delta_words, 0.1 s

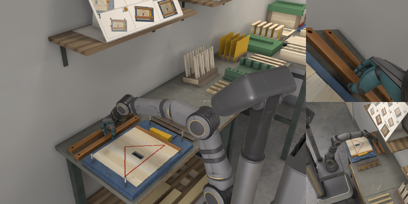R -191 788 999, 0 100 0, -76 0 65, 30, tips 13 18 104, 18 60 105, 3 60 105. Base. Camera 807, 0 53 85, 100 1 0

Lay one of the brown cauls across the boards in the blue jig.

R down 2 close 1t500500500i500500500m500500500
